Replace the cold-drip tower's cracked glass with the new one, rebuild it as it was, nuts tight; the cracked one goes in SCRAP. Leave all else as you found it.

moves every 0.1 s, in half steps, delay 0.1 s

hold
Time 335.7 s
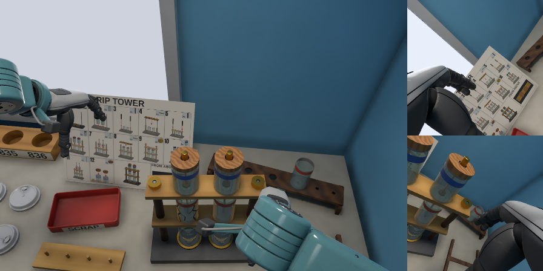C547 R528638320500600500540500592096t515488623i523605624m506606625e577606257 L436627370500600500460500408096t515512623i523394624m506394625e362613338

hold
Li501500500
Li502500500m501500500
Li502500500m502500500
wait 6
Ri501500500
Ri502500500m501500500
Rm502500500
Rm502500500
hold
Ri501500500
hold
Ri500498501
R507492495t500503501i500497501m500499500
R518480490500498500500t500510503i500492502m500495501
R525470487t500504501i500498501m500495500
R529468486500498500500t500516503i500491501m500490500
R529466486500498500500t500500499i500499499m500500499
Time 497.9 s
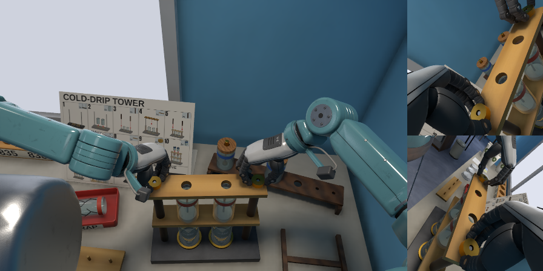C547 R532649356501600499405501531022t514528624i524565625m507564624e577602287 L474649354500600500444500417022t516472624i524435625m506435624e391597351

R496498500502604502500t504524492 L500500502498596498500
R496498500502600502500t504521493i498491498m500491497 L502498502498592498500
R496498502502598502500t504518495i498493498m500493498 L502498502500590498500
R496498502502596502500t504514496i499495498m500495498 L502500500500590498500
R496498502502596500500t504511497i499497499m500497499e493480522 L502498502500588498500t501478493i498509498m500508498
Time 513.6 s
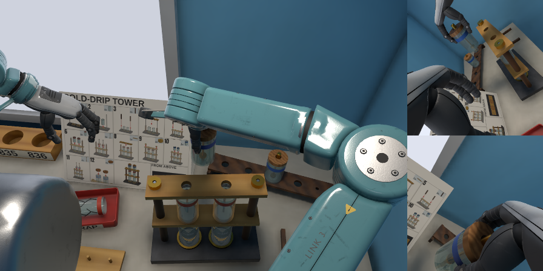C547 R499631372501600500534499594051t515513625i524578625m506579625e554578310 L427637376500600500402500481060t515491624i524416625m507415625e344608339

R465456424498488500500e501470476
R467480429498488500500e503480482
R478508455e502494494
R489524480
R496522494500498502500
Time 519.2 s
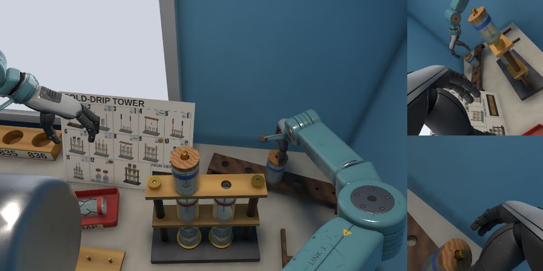C547 R558679405500600500515500599075t515502625i524592626m507592625e564612312 L427637376500600500402500481060t515491624i524416625m507415625e344608339

R500562498t500500499i500501500m500499500
R500564500t500506500i500497500m500496500
R500556500t500500499i500499500
R500540500t500506500i500493500m500492500
R500522500t500510500i500490500m500488500
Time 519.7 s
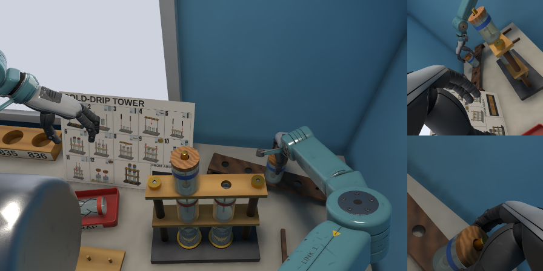C547 R558694404500600500515500599067t515507624i524590626m506588625e562619313 L427637376500600500402500481060t515491624i524416625m507415625e344608339

Rt500512500i500490500m500488500
Rt500501500i500490500m500495500
Rt500504500i500499500
R500498500t501514498i499497499m500494498
R500488500t502525496i499494499m500490497
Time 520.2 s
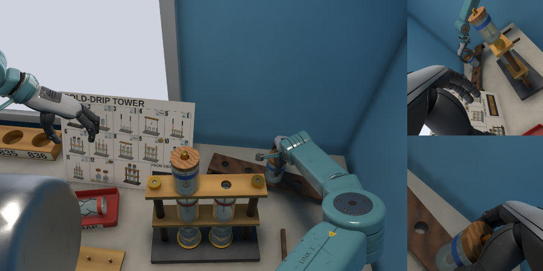C547 R558696405500600500515500599054t515511624i524579626m506579626e561620314 L427637376500600500402500481060t515491624i524416625m507415625e344608339

R500476502i499492499m500489497
R500464502t501525496i499488499m500486497e506476496
R498454498i499487498m499485496e510470492
R492446490500498500500e515468485
R481442479500496500500i499488498e523466473
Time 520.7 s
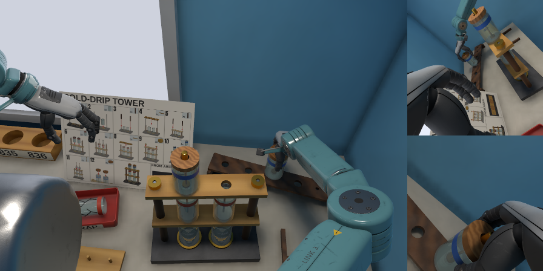C547 R558690404500600500515500599051t516514624i524580626m506579625e563616313 L427637376500600500402500481060t515491624i524416625m507415625e344608339

R470434467500492500500e528462463
R462422458500490500500e530460459
R458414452500490500500e528458457
R456412450500490500500
R456412450498490502500
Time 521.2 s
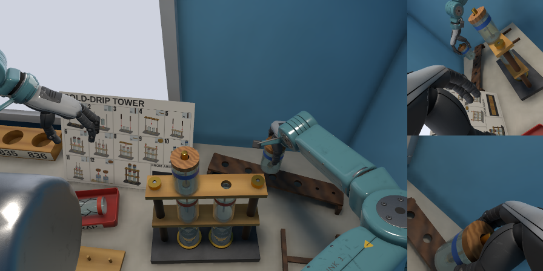C547 R550671396501600501508499600050t516513625i524579625m506578625e570606304 L427637376500600500402500481060t515491624i524416625m507415625e344608339

R456412450498490502500
R456412450498490500500
R456412450498490500500
R456412450498490500500e507468472
R456414450500488500500t500526495i499489499m500487497e503466476
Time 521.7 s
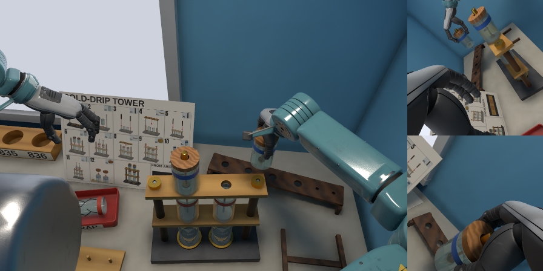C547 R538648382500600500500500600050t516513625i524579625m506578625e574599294 L427637376500600500402500481060t515491624i524416625m507415625e344608339

R454416448500488500500
R451420444498488500500
R445432436498488502500
R439450431498486502500
R439472433498484500500
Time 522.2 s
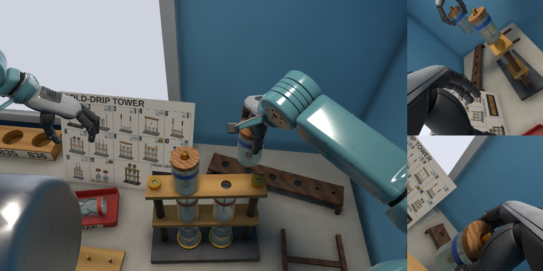C547 R526627368500600501489499599050t515513624i524579626m506579625e575592288 L427637376500600500402500481060t515491624i524416625m507415625e344608339

R447490440498486500500
R466512461
R483526483
R496522496
R500508500500498500500
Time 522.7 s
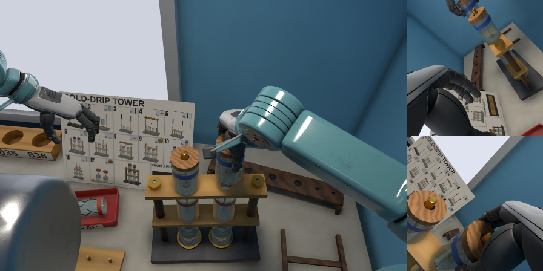C547 R515627355500600500481500598050t515513624i524579626m506579625e575592286 L427637376500600500402500481060t515491624i524416625m507415625e344608339

R500500500
hold
hold
R500504502500500502500e500496496
R498510502498500504500
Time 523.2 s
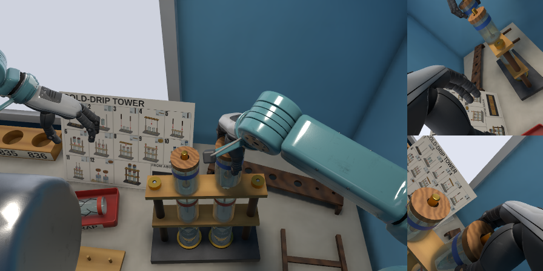C547 R515628355500600500480500598050t515513624i524579626m506579625e576592286 L427637376500600500402500481060t515491624i524416625m507415625e344608339

R498510500
R500510500
R500510500
R500510500
R500506500
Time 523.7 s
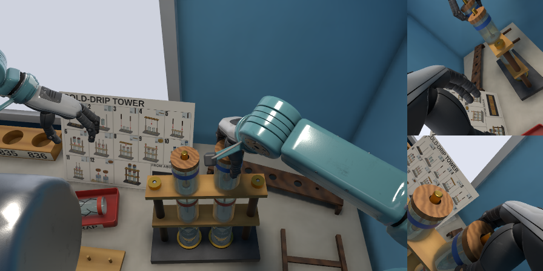C547 R514631355499600499480501598050t515513624i524579626m506579625e576593285 L427637376500600500402500481060t515491624i524416625m507415625e344608339

hold
hold
R500510500
R500520500
R500522498
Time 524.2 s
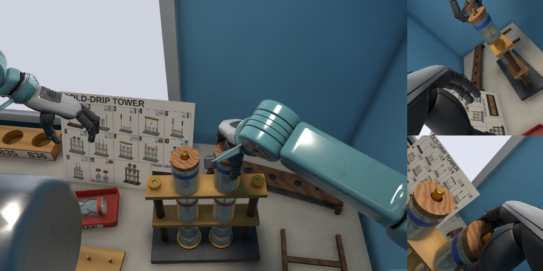C547 R514633355499600499480501598050t515513624i524579626m506579625e576593285 L427637376500600500402500481060t515491624i524416625m507415625e344608339

R500516500t501519497i499492499m500490498
R500508500500502500500t500507500i500497500m500496500
Rt500499500i500501500m500501500
Rt500499500i500501500m500501500
R500496500t500499500i500502500m500502500
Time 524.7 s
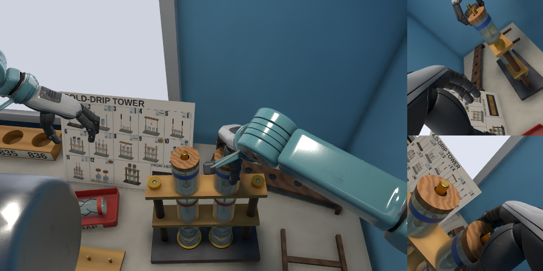C547 R514636355499600499481500598054t515512625i524581626m506580626e576595285 L427637376500600500402500481060t515491624i524416625m507415625e344608339

R500478500500498500500t500498500i500502500m500502500
R500456500t500495500i500506500m500506500
R502438498t500492500i500508500m500508500
R504430494t500498500i500502500m500503500
R510434490t500496500i500504500m500505500
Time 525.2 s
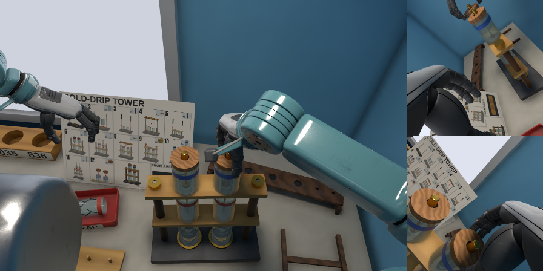C547 R515626355499600499480500598067t515505625i524588626m506587626e576592285 L427637376500600500402500481060t515491624i524416625m507415625e344608339

R515446483t501497500i500504500m500504500e501484482
R523458477t501495500i500506500m500506500
R529464473t500497500i500503500
R531466471t500496500i500504500m500504500
R531468469t500496500i500504500m500504500
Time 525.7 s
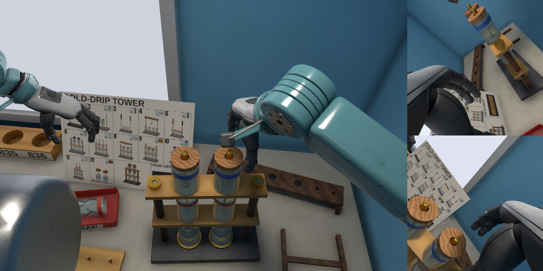C547 R520613349498600499480500598077t515501625i524593626m506593626e576590280 L427637376500600500402500481060t515491624i524416625m507415625e344608339

R527474471t500496500
R521480477
R514488489
R504496498
hold
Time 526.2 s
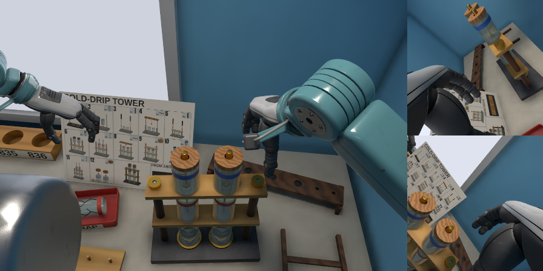C547 R525608344498600499480500598085t515496625i524597626m506596626e578592275 L427637376500600500402500481060t515491624i524416625m507415625e344608339

hold
hold
hold
R500500500
hold
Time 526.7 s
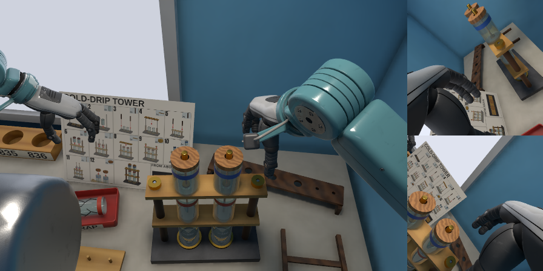C547 R525608344499600499480500598085t515496625i524597626m506596626e578592275 L427637376500600500402500481060t515491624i524416625m507415625e344608339

hold
hold
hold
hold
hold
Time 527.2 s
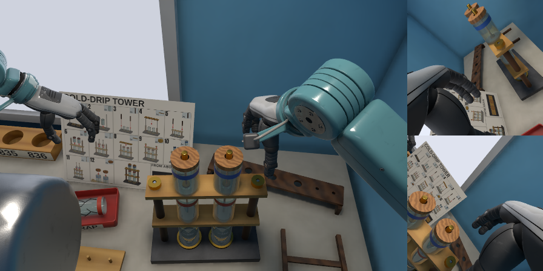C547 R525608344499600499480501598085t515496625i524597626m506596626e578592275 L427637376500600500402500481060t515491624i524416625m507415625e344608339

done
